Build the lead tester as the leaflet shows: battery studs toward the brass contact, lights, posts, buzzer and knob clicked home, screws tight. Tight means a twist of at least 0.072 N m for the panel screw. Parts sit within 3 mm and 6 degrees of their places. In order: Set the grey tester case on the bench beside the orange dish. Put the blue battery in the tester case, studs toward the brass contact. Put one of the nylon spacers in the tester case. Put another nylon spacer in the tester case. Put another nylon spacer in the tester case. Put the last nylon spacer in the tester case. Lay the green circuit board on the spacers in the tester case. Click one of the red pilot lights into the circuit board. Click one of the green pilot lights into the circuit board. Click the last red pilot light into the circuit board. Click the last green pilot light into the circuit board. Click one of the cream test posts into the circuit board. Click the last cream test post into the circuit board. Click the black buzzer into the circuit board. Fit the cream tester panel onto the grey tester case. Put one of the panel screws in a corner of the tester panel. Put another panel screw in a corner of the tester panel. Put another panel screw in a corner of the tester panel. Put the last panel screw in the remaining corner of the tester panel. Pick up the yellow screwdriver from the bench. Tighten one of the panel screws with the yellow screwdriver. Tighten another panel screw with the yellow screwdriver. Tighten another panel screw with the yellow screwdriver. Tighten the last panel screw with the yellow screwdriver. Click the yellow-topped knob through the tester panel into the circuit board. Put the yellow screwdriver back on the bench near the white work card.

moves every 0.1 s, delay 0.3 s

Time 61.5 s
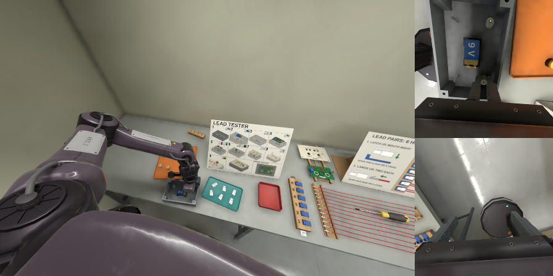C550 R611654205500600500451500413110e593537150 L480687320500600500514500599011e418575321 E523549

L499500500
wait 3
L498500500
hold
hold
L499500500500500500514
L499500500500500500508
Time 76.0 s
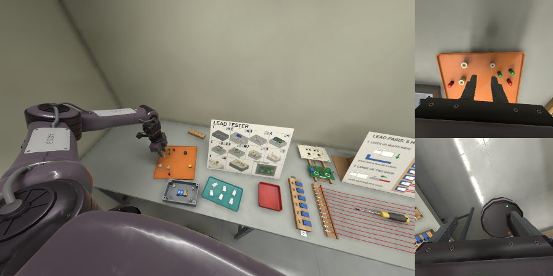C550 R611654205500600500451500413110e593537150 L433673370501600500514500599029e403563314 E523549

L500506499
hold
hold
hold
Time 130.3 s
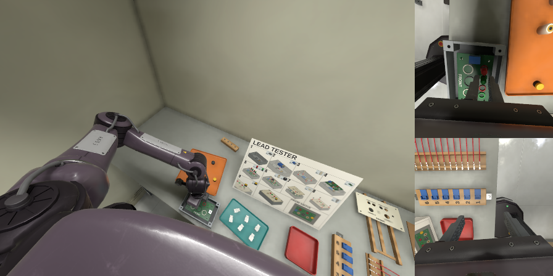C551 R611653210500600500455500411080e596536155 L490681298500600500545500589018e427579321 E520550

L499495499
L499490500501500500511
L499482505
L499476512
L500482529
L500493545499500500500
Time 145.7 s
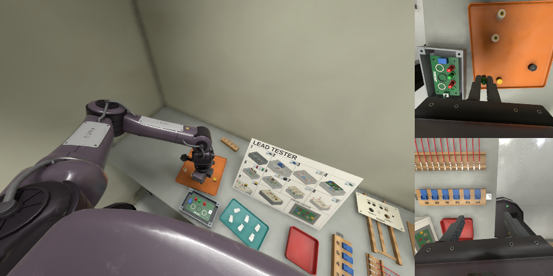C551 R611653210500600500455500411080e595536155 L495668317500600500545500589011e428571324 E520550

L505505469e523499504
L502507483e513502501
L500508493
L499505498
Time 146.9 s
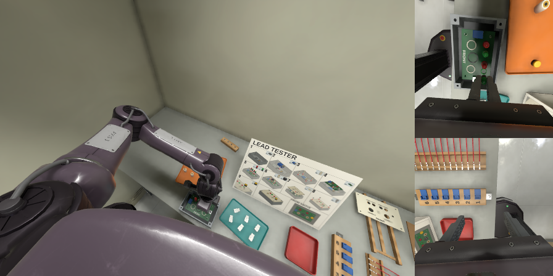C551 R611654210500600500455500411080e596536155 L500673292500600500545500589011e440576325 E520550

L499510500
L499508500
L499506499
L499503500
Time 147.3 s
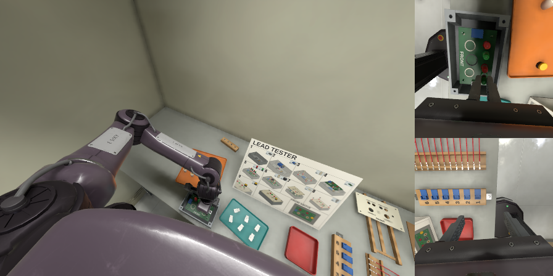C551 R611653210500600500455500411080e596536155 L500679292500600501545499589011e440580324 E520550

hold
hold
L499500500
hold
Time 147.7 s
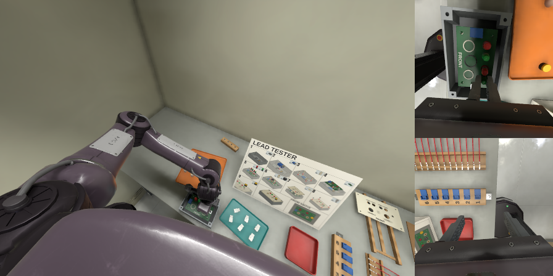C551 R611654210500600500455500411080e596536155 L501681292500600501545499589011e440581323 E520550

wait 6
L499500499500500500514
L499500499500500500507
hold
hold
hold
L499499500
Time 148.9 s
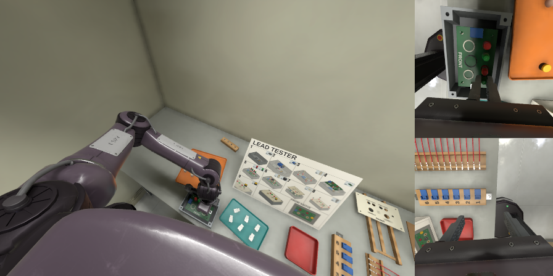C551 R611653210500600500455500411080e596536155 L500681292500600500545500590012e440581323 E520550

hold
hold
hold
hold
L499497499
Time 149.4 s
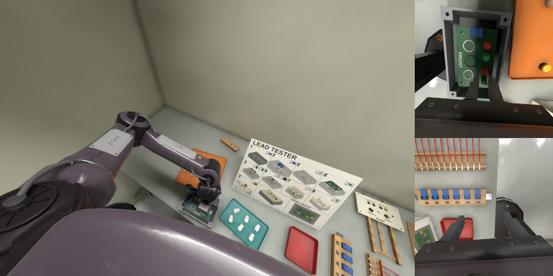C551 R611653210500600500455500411080e596536155 L500681292500600500545500589018e440581323 E520550

L499492500
L498484502
L495478506500500500517
L488482519
L481490532
L477496539
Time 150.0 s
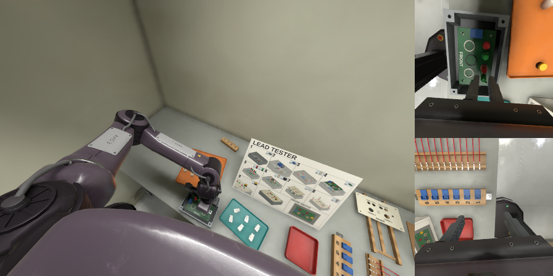C551 R611653210500600500455500411080e596536155 L500677293500600500545499589018e439579324 E520550

L476499542
L476500543
L477500542e479488495
L477499540e484488496
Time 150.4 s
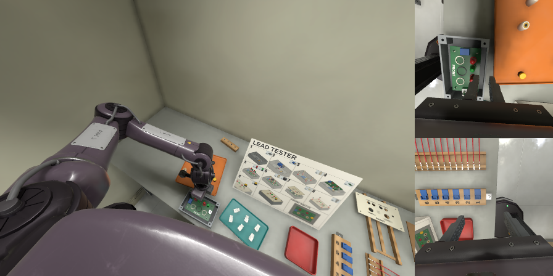C551 R611653210500600500455500411080e596536155 L493672305500600500545500589028e428572324 E520550

L478500537e487491496
L483506530
L488512520
L493512510
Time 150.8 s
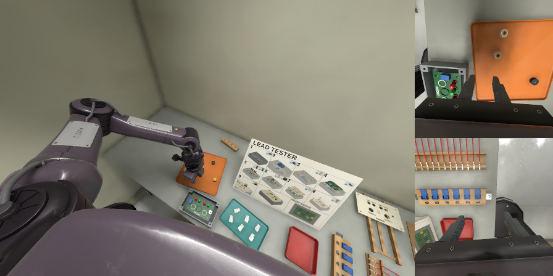C551 R611653210500600500455500411080e596536155 L484672324500600500545500589035e418567321 E520550

L498509503
L499505500
hold
hold
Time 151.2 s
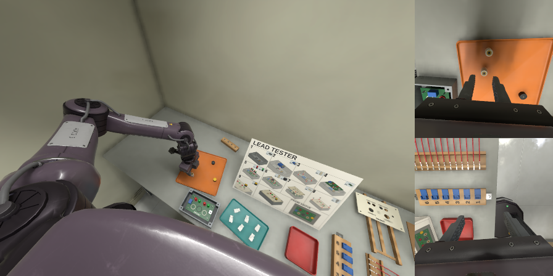C551 R611653210500600500455500411080e596536155 L478676334500600500545500589035e417567320 E520550

L499504498
L499509498
L500515499
L500519499
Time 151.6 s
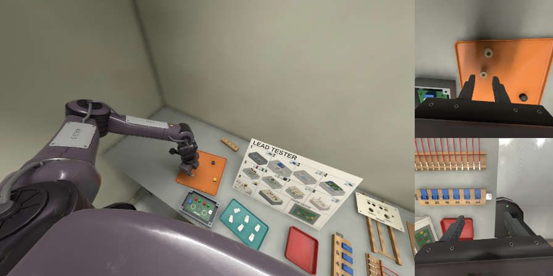C551 R611653210500600500455500411080e596536155 L478677334500600500545500589035e417568320 E520550

L500516499
L499511500
L499505500
hold
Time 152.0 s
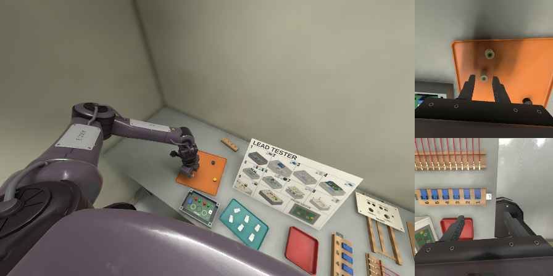C551 R611653210500600500455500411080e596536155 L478684334500600500545500589035e419571320 E520550

L499499499
L499499499500500500475
hold
hold
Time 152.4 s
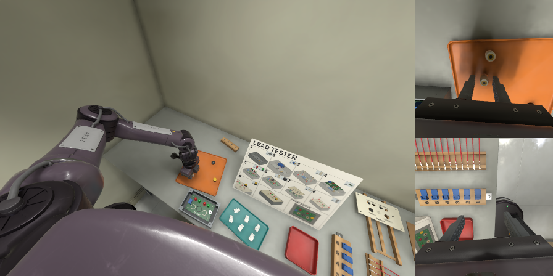C551 R611653210500600500455500411080e596536155 L478687334500600500545500589035e420573320 E520550

hold
hold
hold
hold
hold
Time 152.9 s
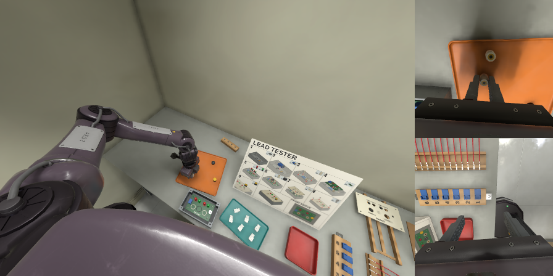C551 R611653210500600500455500411080e596536155 L478687334500600500545500589017e420573320 E520550

L499496500
L499490500
L500481499
L500472498
L499465493e492482500
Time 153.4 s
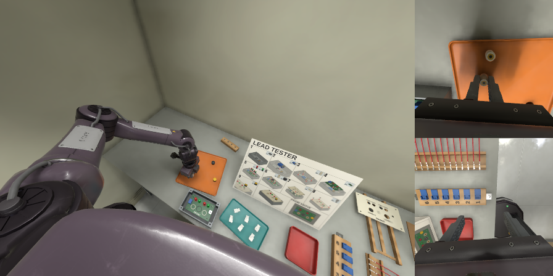C551 R611653210500600500455500411080e596536155 L478686334500600500545500589017e419572320 E520550

L500464485
L502477470
L503492456
L504499450
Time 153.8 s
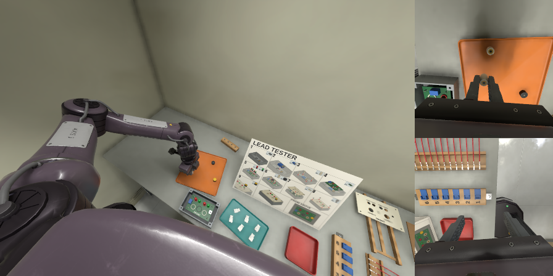C551 R611654210500600500455500411080e596536155 L478673332500600501545499590017e416567320 E520550

L505500450
L504500451e510508503
L504500454e513509504
L503502461e514511503
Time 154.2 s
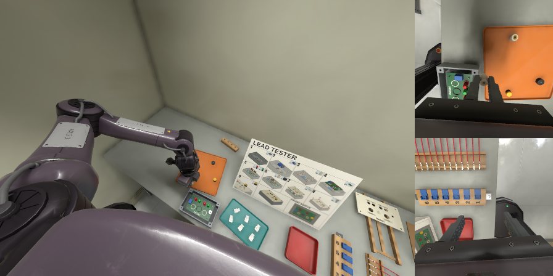C551 R611654210500600500455500411080e596536155 L480669313500600501545499590017e414566319 E520550

L502505470e513510503
L501508482
L500508493
L499505499
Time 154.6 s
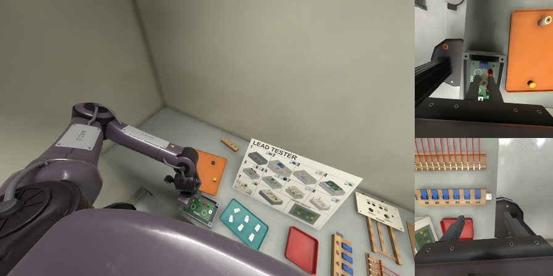C551 R611653210500600500455500411080e596536155 L482669294500600500545500589017e418571321 E520550

hold
hold
hold
L498503499
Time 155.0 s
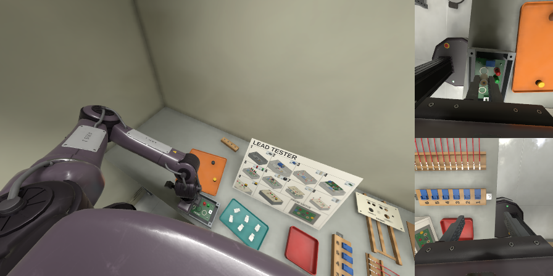C551 R611653210500600500455500411080e596536155 L483672291500600500545500589017e421573321 E520550

L498508500500499500500
L498512500
L499514499
L499513499
L499510500
